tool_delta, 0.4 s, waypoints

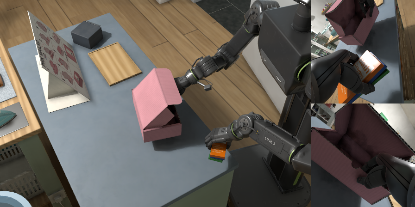R 12 1131 1023, -35 93 -12, -90 -37 -24, 0, tips 13 34 104, 20 44 105, 5 43 105, -8 36 47, -18 35 42. L 181 1139 798, 0 100 0, 93 0 -36, 46, tips 13 -7 105, 18 -66 105, 3 -66 105, -10 -66 102, -23 -63 92. Base. Camera 2089, -4 75 66, 100 5 0

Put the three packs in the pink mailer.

R556496519500499502500t505525488i496484492m499485491r500500500l500500500 L499500500500500500485t500481498i500508499m501507498r500503500l500501500 B500500500
